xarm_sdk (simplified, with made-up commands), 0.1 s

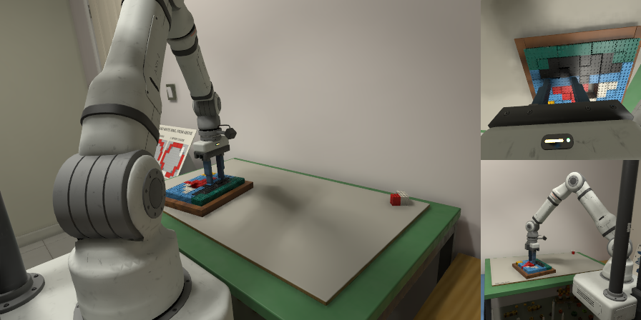R 466 332 57, 0 0 -100, -98 -18 0, 41. Base. Camera -61 -403 363, 63 73 -27, 74 -67 -8
arm.set_servo_cartesian([466.4, 332.3, 57.1, -179.9, -0.2, -79.9])
arm.set_gripper_position(320)
base.move(0.0, 0.0, 0.0)

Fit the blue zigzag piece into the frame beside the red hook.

arm.set_servo_cartesian([466.6, 332.3, 56.7, -179.9, -0.2, -79.9])
arm.set_gripper_position(401)
base.move(0.1, 0.0, 0.0)
